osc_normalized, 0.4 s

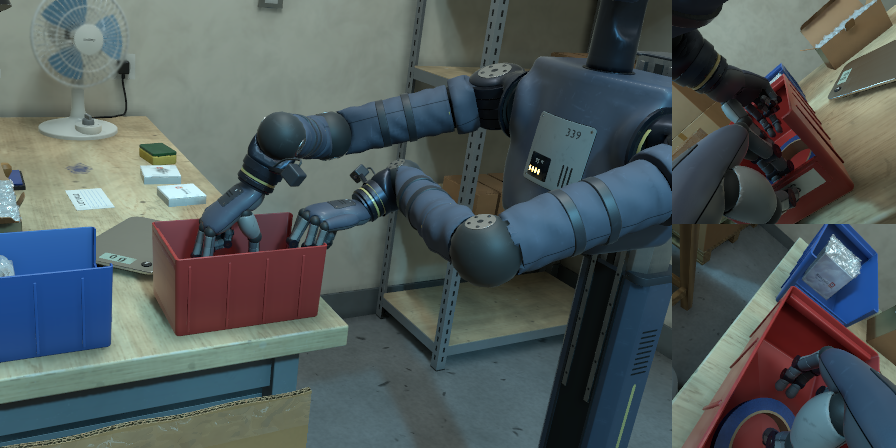R 610 -133 67, -18 1 -98, 98 -6 -18, 40, tips 14 20 125, 23 74 125, 6 75 125, -10 40 67, -22 39 60. L 486 -155 59, 41 1 -91, -91 -1 -41, 0, tips 15 -37 124, 23 -52 125, 6 -52 125, -10 -41 58, -21 -40 53. Camera 966 839 546, -45 -82 -35, -89 44 10

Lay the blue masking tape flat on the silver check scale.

[0.038, -0.029, -0.022, 0.006, -0.004, 0.314, 0.16, 0.000, 0.000, 0.000, 0.000, 0.000, 0.000, 0.000, 0.000, 0.000, 0.000, 0.000, 0.000, 0.000, 0.000, 0.000, 0.000, 0.000, 0.000, 0.000, 0.000, 0.000, 1.00, 0.000, 0.000, 0.000, 0.000, 0.000, 0.000, -0.001, 0.008, -0.001, -0.003, -0.005, -0.006, -0.002, -0.005, -0.011]
